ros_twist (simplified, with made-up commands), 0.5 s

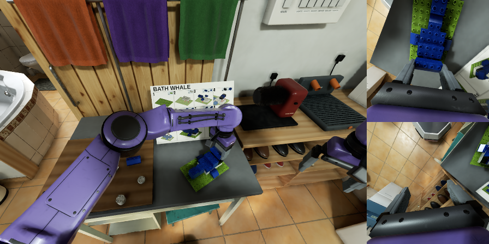R 350 -376 237, 0 0 -100, 50 86 0, 94. L 516 -119 90, -1 0 -100, 79 61 -1, 62. Base. Camera 132 6 634, 71 5 -70, 7 -100 0

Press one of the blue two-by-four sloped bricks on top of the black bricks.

right_twist: {linear: {x: 0.000, y: 0.000, z: 0.000}, angular: {x: 0.00, y: 0.00, z: 0.00}}
right_gripper: {position: 0.094}
left_twist: {linear: {x: -0.002, y: 0.003, z: -0.033}, angular: {x: 0.00, y: 0.00, z: 0.00}}
left_gripper: {position: 0.052}
cmd_vel: {linear: {x: 0.000, y: 0.000}, angular: {z: 0.000}}
